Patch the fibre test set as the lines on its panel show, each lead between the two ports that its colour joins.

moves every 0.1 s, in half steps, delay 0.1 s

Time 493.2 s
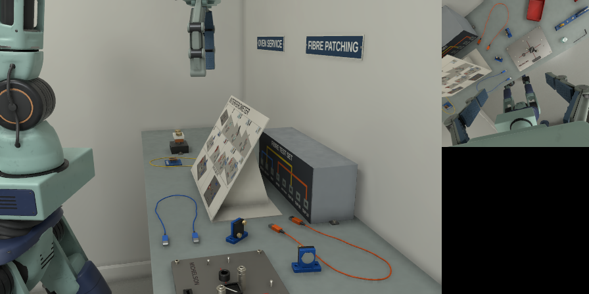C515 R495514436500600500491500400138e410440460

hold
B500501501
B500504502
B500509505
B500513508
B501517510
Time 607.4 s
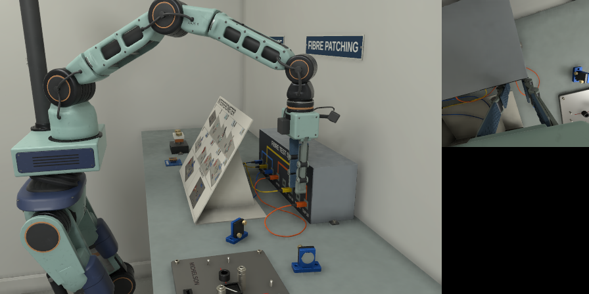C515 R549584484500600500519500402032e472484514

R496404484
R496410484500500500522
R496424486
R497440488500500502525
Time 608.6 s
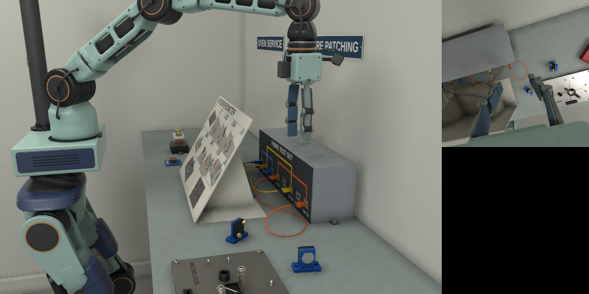C515 R548553479500600500519500402070e467478512

hold
hold
hold
hold
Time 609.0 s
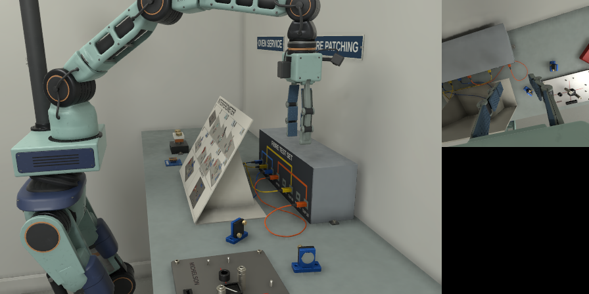C515 R548553479500600500519500402070e467478512

done
